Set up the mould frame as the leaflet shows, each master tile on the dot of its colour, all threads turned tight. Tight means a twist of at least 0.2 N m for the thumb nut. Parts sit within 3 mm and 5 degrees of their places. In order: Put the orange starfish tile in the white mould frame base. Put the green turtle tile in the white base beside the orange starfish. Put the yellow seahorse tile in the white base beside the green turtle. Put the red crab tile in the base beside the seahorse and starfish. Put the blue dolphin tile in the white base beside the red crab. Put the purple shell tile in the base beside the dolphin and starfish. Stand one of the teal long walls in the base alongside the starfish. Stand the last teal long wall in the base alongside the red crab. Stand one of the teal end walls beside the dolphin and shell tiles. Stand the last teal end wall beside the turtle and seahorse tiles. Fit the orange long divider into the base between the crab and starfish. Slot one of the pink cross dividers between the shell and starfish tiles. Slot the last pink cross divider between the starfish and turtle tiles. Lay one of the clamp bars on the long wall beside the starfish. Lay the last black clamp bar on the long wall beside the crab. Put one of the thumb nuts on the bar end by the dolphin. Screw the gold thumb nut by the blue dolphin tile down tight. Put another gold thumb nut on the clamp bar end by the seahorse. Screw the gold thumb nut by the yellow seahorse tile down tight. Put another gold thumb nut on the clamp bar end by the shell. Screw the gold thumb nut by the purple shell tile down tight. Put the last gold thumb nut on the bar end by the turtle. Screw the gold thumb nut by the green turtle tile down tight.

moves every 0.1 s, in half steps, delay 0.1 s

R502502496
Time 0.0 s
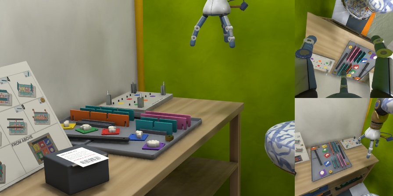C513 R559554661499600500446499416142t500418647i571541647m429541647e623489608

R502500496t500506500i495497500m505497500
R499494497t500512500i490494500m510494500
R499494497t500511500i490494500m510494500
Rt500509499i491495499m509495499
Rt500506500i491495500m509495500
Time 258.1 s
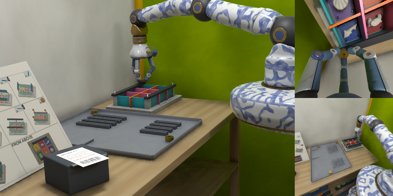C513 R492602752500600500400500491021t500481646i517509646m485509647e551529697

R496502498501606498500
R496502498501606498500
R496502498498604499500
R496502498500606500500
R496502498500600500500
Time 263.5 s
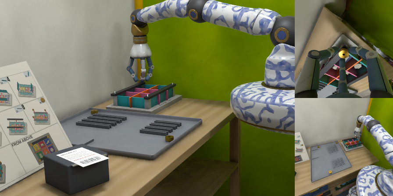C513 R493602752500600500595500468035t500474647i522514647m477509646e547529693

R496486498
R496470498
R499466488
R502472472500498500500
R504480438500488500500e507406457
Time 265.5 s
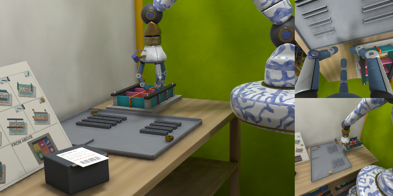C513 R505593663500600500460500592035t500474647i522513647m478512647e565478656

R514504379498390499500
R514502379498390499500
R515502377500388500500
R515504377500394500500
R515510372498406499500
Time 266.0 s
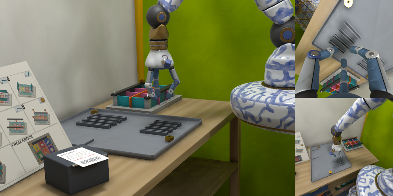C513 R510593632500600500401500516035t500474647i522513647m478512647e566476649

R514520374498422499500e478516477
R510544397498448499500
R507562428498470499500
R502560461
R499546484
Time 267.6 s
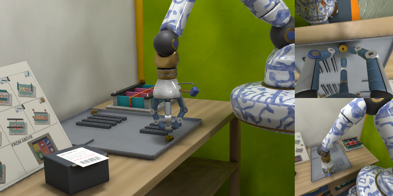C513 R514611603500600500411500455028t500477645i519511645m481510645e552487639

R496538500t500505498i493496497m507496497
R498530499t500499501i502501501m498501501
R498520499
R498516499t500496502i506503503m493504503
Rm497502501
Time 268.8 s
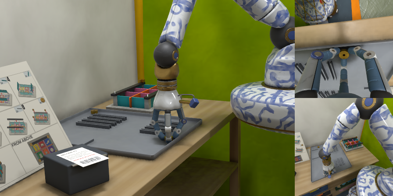C513 R514618603500600500411500455024t500481647i517510647m483510647e548492636

Rt500505498i493496497m507496497
Rt500508496i489494494m511494494
Rm511494494
R496496498t500508496i490494495m510494495
R496480498
R497454503
R495426506500496500500
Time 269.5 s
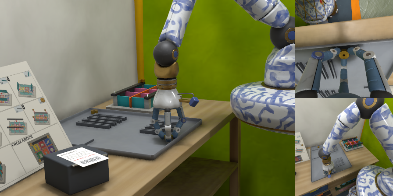C513 R514616603500600500411500455021t500482646i516509646m484509646e549491637

R487412523500488500500
R477414545500478500500
R465434572501462498500
R452462595501446498500
R445486611501436498500e507508585
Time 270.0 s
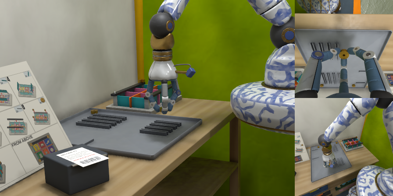C513 R510596612500600500419499442021t500482646i516509646m484509646e559481647

R442500616500430500500
R442502616500428500500
R442504616500428500500
R444504617502428501500
R444504617502430501500
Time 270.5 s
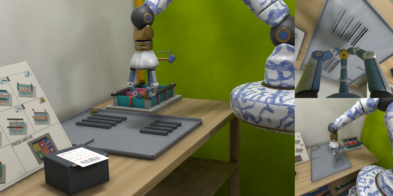C513 R496594641501600499468499405021t500482646i516509646m484509646e557488668

R444502613502430501500
R442504616502428501500
R444504617502428501500
R444504617500428500500
R442504616499434502500
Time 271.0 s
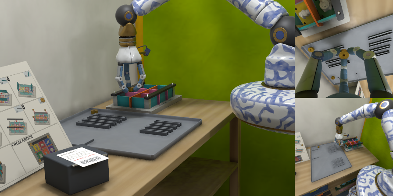C513 R482594672501600499530499405021t500482646i516509646m484509646e555501684

R444506613501444503500
R449508606502458501500
R455514589502474501500
R464520565502488501500
R476522537
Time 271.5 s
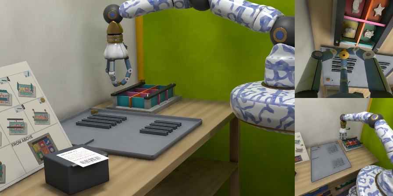C513 R470595700501600499569498427021t500482646i516509646m484509646e547520689

R484520515502498501500
R491516505
R494512499
hold
hold
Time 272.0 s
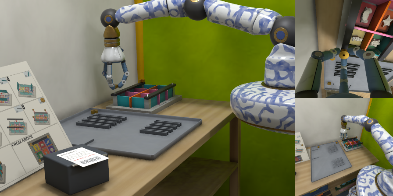C513 R467599705501600499570499429021t500482646i516509646m484509646e544527688

hold
hold
hold
R497508497
R496514494
R496516494
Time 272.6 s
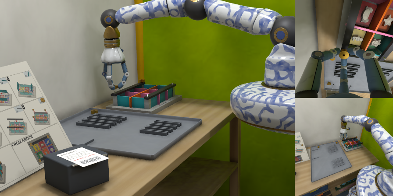C513 R467599705500600500570499429021t500482646i516509646m484509646e544526688

R496516498
R496514500
R496512500
hold
hold
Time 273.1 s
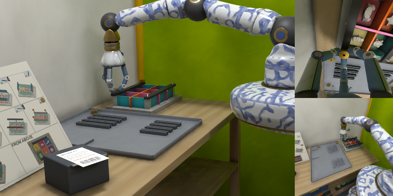C513 R467602704500600499570499429021t500482646i516510646m484509646e544527688

hold
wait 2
R496504500500544500500e510494511
R496504500500588500500
R496504500500610500500
R496504500501610498500
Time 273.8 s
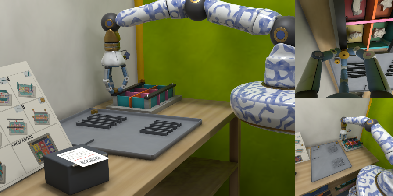C513 R467602704500600499537500407021t500482646i517509646m484510646e544527688

R496504498501610498500
R496504498501610498500
R496504498500610500500
R496504500500610500500
R496504498498610499500t500507497i488495494m508493495e503492503
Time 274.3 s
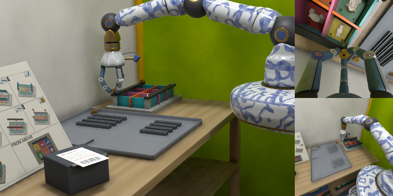C513 R467602704500600500443500418021t500482646i517509646m484510646e543524686

R495504497499610497500
R496504500501612498500
R496504500501610498500i490496495
R496504498500610500500
R496504498500610500500
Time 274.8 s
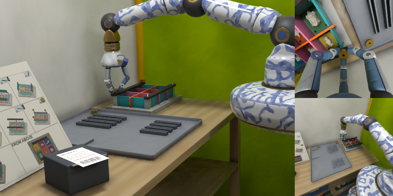C513 R467602704500600500400500503021t500481646i516509645m483509646e542523683

R495504497500610500500
R495504497500612500500
R496504498499612497500t500508497i491495496m511495495
R496504498499610497500
R496504498501610498500e503490499
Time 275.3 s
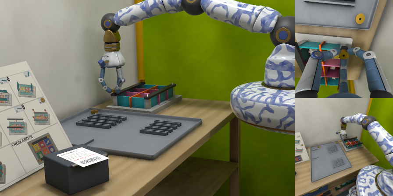C513 R467602704500600499448501585021t500482646i515510645m483509646e541522680

R495504497500610500500
R495506497500610500500
R495506497501610498500
R496506498501610498500
R496506498501610498500i490493495m510492495
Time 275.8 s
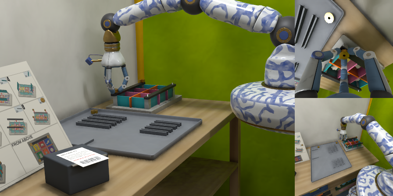C513 R467602704500600500543500590021t500483646i516510646m484510646e540521677

R496506498501610498500
R495506497501610498500
R495506497501612498500
R495506496500602500500
R497506497500566500500
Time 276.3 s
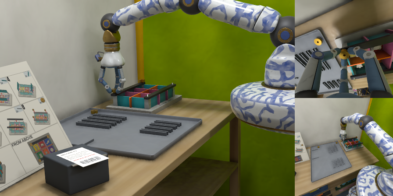C513 R467602705500600500599500514021t500482646i517509646m484510646e538520673

R497506497498526499500
R495506497i488496495m508493496
hold
hold
Rt500505498i491496496m506495497
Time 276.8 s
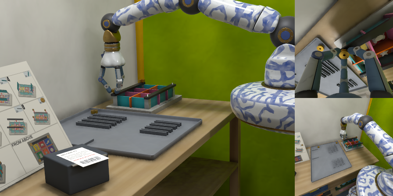C513 R467602705500600499600500494021t500482646i517510646m485510646e538520672

Rt500502499i497499499m502498499
Rt500499500i501500500m499500500
Rt500499500i501500500m499501500
Rt500498500i501501500m498501500
Rt500497500i501501500m498501500
Rt500496500i503502500m496502500
hold
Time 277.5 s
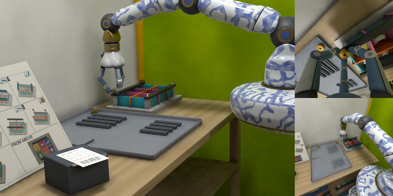C513 R467602704500600499600500494027t500479646i520511646m482511646e538520672

Ri503502500
hold
hold
R497504503
R497502503500494500500
R497502503500458500500i501501500
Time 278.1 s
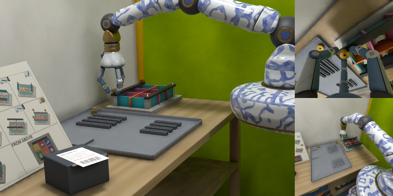C513 R467602705500600499600500495033t500476646i523512646m479513646e538520673

R497504501500416500500e514492522
R497504501502394501500t500499500i499500500m499500500
R497502503499390502500t500498500
R496502500499390502500m499500500
R496504500499390502500
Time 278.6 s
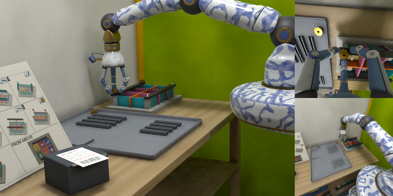C513 R467602705500600499574500567034t500475646i523513646m479513646e539521676

R496504500500390500500m499500500
R497504501500388500500
R496504500500390500500
R496502500499392502500
R496504500499390502500
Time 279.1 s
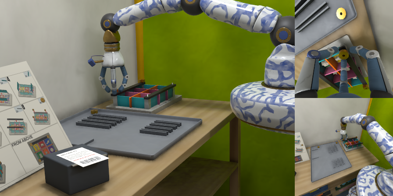C513 R467602705500600500485500599035t500474646i522513646m478513646e540521678

R498504499500390500500
R498504499500390500500e514498522
R496502500500388500500
R496502500500390500500
R496504500500390500500
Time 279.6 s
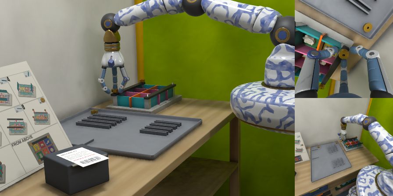C513 R467602705500600500409500541035t500474646i522513646m478513646e542523682

R496504498499390502500
R496504500499390502500
R497502501500390500500
R496504500500390500500
R496504498500390500500e512504521
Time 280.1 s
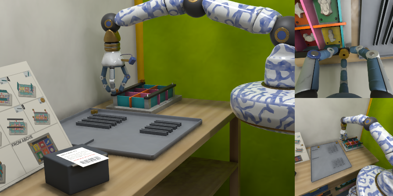C513 R467602705500600500416500446035t500474646i522513646m478513646e543524684

R496504500500390500500
R497504501500390500500
R496502500500390500500
R496502498499390502500
R496504500499392502500
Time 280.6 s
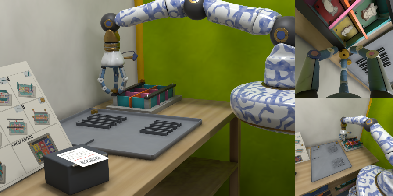C513 R467602704500600499499499400035t500474646i522513646m478513646e543526687

R497504501502390501500
R496504498502398501500
R496502498500434500500
R496504500500474500500
hold
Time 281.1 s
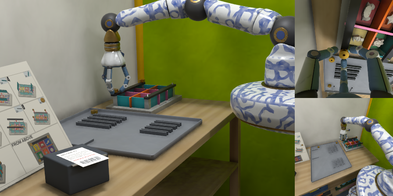C513 R467602704500600500570500428035t500474646i522513646m478513646e544527688

R497504501500500500500
R497502501
hold
Rt500502501i499499501m501499501
Rt500504501i497498501m503498501
Rt500505500i496498500m504498500
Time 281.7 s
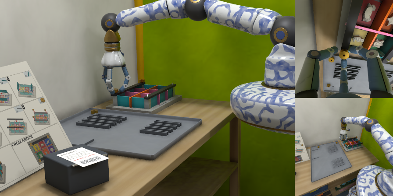C513 R467602704500600500570500429035t500475646i522513646m478513646e544527688

Rt500506500i495497500m505497500
Rt500506500i495497500m505497500
Rt500505500i495497500m505497500
Rt500502499i497499499m503498499
Rt500505497i493496496m507496496
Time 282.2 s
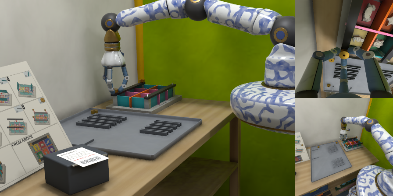C513 R467602704500600500570500429023t500481647i517510647m482510647e544527688

Rt500509496i489494494m511494494
Rt500510496i489494494m512494494
R496504500500506500500t500509496m512494494
R496504498500544500500t500507497i491495496m510495495
R496502498501584498500t500505497i493496496m508496496e506492505
R496502498501604498500t500506497i491497496m508494496
R496504500500610500500t500507497i490497496m509494496
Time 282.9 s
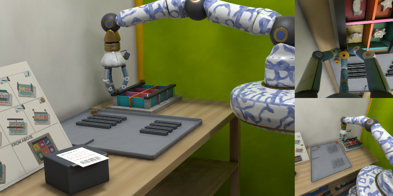C513 R467602704500600500537500407022t500482646i518509646m484510646e544527688

R496502500500610500500t500508497i488496495m509493495
R496502500498612499500m510492495
R496502500499610497500
R496502500501612498500t500509496i487496494m509492495
R496504498501610498500
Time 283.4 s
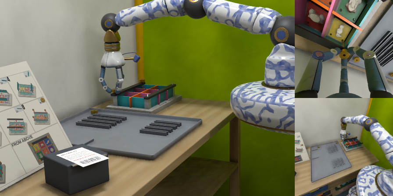C513 R467602705500600500443500418022t500482647i518509646m484510646e543525686

R496504498500610500500
R494502499500610500500e505490503
R494502499500610500500
R496504500500610500500
R496502500501610498500
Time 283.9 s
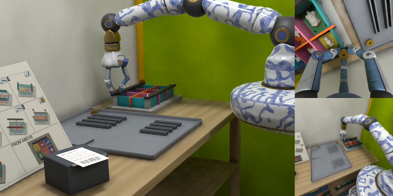C513 R467602705500600500400500503021t500481647i517509646m484509646e542523684

R496502500499612497500
R494504499500612500500
R496504500500610500500i489496495
R496502500501610498500
R496502500501610498500
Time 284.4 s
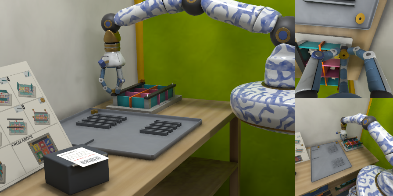C513 R467602705500600499448500585021t500481647i516509646m483509646e541522680

R496502500501610498500
R496504500500610500500
R496504500500612500500
R496504498501608498500e503490499
R496504500501608498500
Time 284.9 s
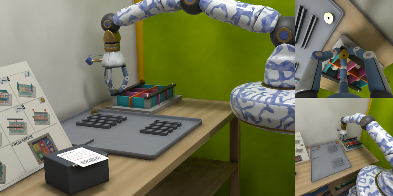C513 R467602705500600499543501590021t500482646i516510646m483509646e540521677

R496504500501610498500
R496504498501610498500i490494496
R496504498501610498500
R496504498501604498500
R496504500501568498500
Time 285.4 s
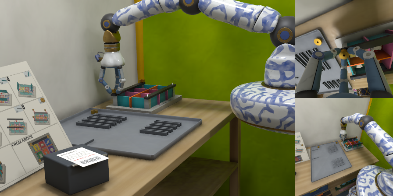C513 R467602705500600500599500514021t500482646i517509646m484510646e538521674

hold
R496504498500504500500t500507497i490496496m507493496
Rt500506498i492497497m505494497
hold
Rt500505498i494498498m504495498
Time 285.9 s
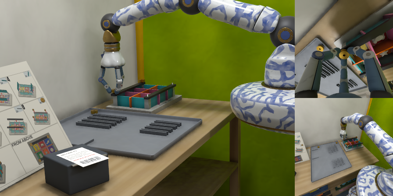C513 R467602705500600500600500494022t500482647i517509647m484510646e538520673

R496504500t500502499i498499499m502499499
Rt500500499i501500500m500501500
Rt500499500i501501500m499501500
Rt500498500i501501500m498501500
Rt500498500i502501500m498501500
Rt500494500i505503500m495502500
Rt500495500i505504500
Ri505504500m497501500
hold
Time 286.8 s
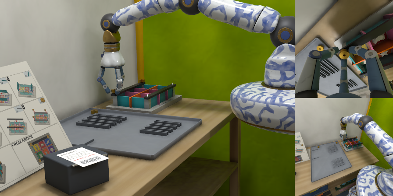C513 R467602705500600500600500494033t500475647i522512646m479512647e538521673

R497504501500492500500
R496504500500456500500
R496502498500416500500
R496502498499396502500
R496502500499390502500i500500501
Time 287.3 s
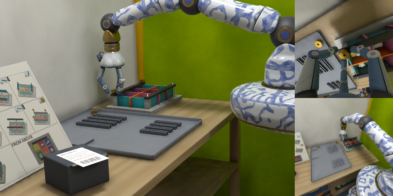C513 R467602705500600500597500524037t500474647i525514646m478513647e538521674

R496504500500390500500i498499501
R497504501500390500500i498499500e513496524
R497504501499390502500
R497502501499390502500
R495502497500390500500i499499500
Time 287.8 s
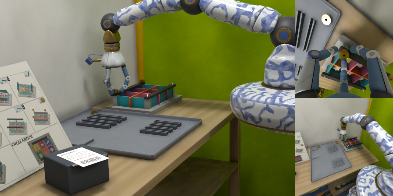C513 R467602705500600500534500594036t500474647i523514647m478513647e540521678

R496504500500388500500
R496504500500390500500
R497504501500390500500
R496504500500390500500
R497504501500390500500
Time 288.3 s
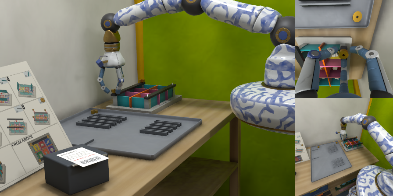C513 R467602705500600500439500579035t500474647i522513647m478513647e541522680

R496502498500390500500
R496502498500390500500e513500524
R496504500498392499500
R497504503500390500500
R497504501500390500500
